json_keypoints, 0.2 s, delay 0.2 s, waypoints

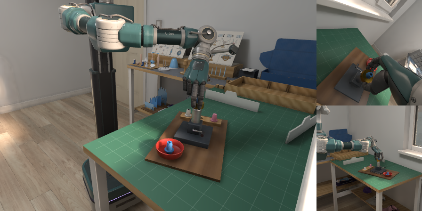R 631 103 943, -1 2 -100, 63 -78 -2, 39, tips 15 20 124, 24 74 125, 5 73 125, -10 43 55, -22 42 51. Camera 1063 -342 1179, -77 51 -39, 54 84 4
{"arm": {"points": [632.6, 101.6, 1063.2, 612.5, 126.3, 943.9, 649.2, 80.7, 942.6], "thumb": [14.7, 19.7, 124.3], "index": [24.2, 73.6, 125.4], "middle": [5.4, 72.8, 125.3], "ring": [-9.9, 42.9, 55.5], "little": [-21.9, 41.9, 50.9]}}

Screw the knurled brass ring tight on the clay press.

{"arm": {"points": [634.2, 101.1, 1065.3, 597.6, 102.8, 945.9, 667.0, 102.6, 944.8], "thumb": [14.7, 14.7, 124.3], "index": [24.2, 78.7, 125.4], "middle": [5.4, 78.9, 125.4], "ring": [-9.8, 41.3, 60.5], "little": [-21.1, 39.9, 55.3]}}
